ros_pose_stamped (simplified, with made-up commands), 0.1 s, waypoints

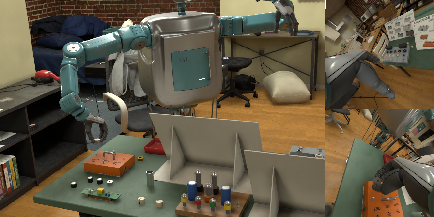R 236 -526 104, 0 0 -100, -19 98 0, 17, tips 16 31 124, 24 63 125, 6 62 125. L 415 315 493, 0 0 -100, -100 0 0, 96, tips 15 12 123, 21 -106 124, 4 -106 125. Base. Camera 1996 -953 807, -88 37 -31, 41 91 -6
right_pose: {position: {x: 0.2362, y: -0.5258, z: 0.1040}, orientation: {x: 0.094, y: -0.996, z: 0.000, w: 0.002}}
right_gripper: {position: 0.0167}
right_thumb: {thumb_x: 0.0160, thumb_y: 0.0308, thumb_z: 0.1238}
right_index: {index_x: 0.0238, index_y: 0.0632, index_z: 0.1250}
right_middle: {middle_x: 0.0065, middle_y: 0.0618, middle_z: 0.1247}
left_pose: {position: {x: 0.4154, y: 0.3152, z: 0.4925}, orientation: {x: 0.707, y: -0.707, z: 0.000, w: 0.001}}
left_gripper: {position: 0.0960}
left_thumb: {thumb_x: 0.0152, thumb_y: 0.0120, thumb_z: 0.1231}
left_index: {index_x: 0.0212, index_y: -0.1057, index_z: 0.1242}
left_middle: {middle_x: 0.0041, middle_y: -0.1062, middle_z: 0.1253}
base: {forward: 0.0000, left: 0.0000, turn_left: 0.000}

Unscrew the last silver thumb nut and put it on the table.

right_pose: {position: {x: 0.2294, y: -0.5241, z: 0.1043}, orientation: {x: 0.044, y: -0.999, z: -0.002, w: 0.001}}
right_gripper: {position: 0.0015}
right_thumb: {thumb_x: 0.0171, thumb_y: 0.0408, thumb_z: 0.1210}
right_index: {index_x: 0.0227, index_y: 0.0576, index_z: 0.1233}
right_middle: {middle_x: 0.0064, middle_y: 0.0578, middle_z: 0.1236}
left_pose: {position: {x: 0.4144, y: 0.3152, z: 0.4923}, orientation: {x: 0.707, y: -0.707, z: 0.000, w: 0.000}}
base: {forward: -0.0004, left: 0.0000, turn_left: 0.000}
